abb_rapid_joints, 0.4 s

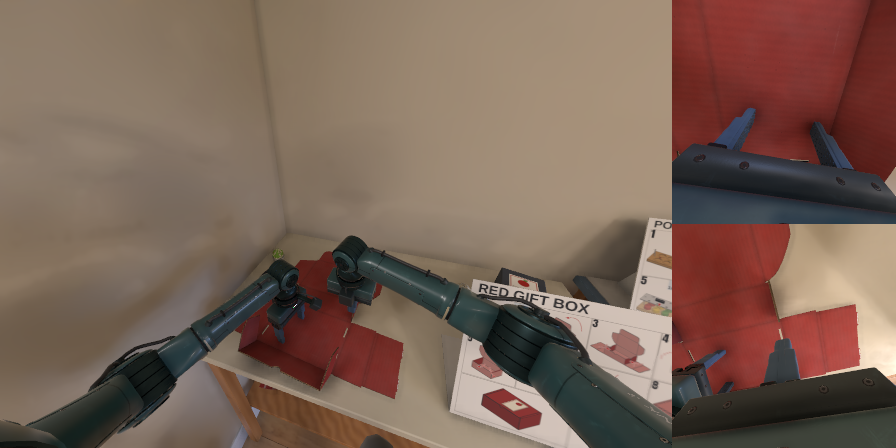R joints 65 2 -75 68 53 -91 77, 515 29 891, 14 -4 -99, -25 -97 0, 0. L joints 36 24 -42 78 39 -94 -81, 497 203 795, 1 1 -100, -93 38 0, 77. Torso joints 446. Base. Camera 116 12 1396, 84 13 -52, 15 -99 0
T_ROB_R: MoveAbsJ [64.7,2.0,-75.5,68.4,53.3,-90.5,76.7], vmax, fine, tool0;
T_ROB_R: g_MoveTo 0.0;
T_ROB_L: MoveAbsJ [36.3,24.2,-41.8,78.2,39.4,-93.8,-81.4], vmax, fine, tool0;
T_ROB_L: g_MoveTo 77.3;
Set_torso [445.7];
Set_base [0.0,0.0,0.0];

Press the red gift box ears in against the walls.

T_ROB_R: MoveAbsJ [68.4,-5.2,-77.6,42.7,48.5,-75.7,64.3], vmax, fine, tool0;
T_ROB_L: MoveAbsJ [35.4,24.2,-42.2,77.2,38.9,-92.0,-81.7], vmax, fine, tool0;
T_ROB_L: g_MoveTo 78.2;
